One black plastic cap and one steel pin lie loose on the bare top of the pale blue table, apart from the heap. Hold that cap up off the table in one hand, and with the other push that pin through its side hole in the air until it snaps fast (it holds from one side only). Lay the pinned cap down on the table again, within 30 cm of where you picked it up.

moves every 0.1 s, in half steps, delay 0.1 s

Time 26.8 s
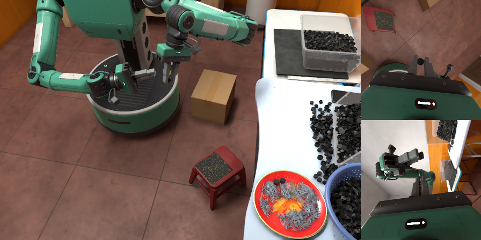C550 R468670448598483505517599500002e335702489 L479670435476592471419464454018e554666503

R538480498518502504500 L494494503500502500500
R529480491512500501500 L498498502
R517486490506502501500
R507490495502502500500
hold
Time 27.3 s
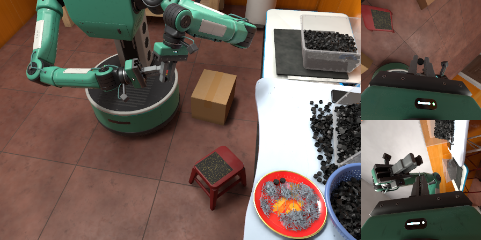C550 R476666447599485502514598513002e340694484 L477669435475592471418464455018e552667500

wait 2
R498498500
R496498496498500500500
R497498494
R499498494498500500500
R498498496
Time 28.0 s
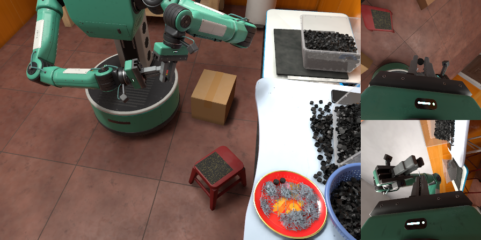C550 R476666446599485502514598512002e340694484 L477669435475592471418464455018e552667500

hold
hold
hold
R502498502
R506500503
hold
